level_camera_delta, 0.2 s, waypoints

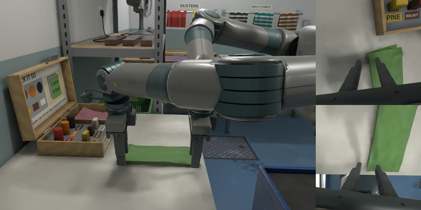R 114 390 704, 1 97 26, 3 -26 96, 40. L -99 389 712, 2 97 26, 4 -26 97, 40. Base. Camera 426, 0 31 95, 100 -1 0

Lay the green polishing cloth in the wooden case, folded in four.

R501500500500500500500 L500499501 B500500500
